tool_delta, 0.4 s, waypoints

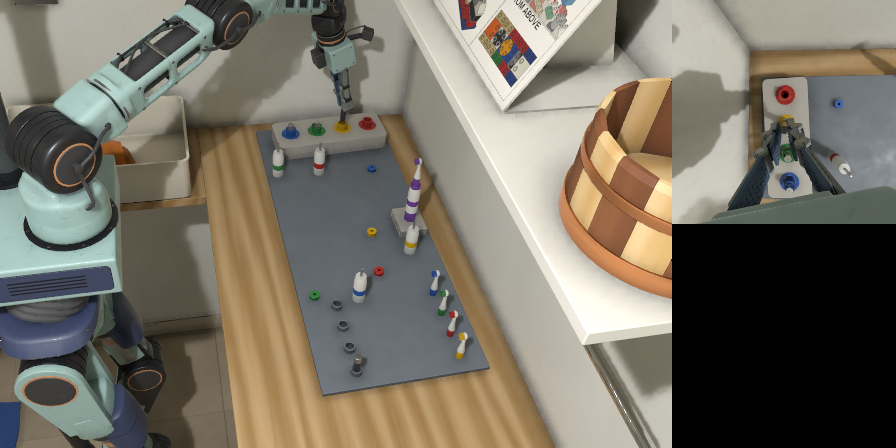R 85 1003 1475, 22 97 12, 47 0 -88, 13. Base. Camera 1132, 4 69 72, 100 -6 0

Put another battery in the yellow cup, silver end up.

R497501508499500500496 B500500500
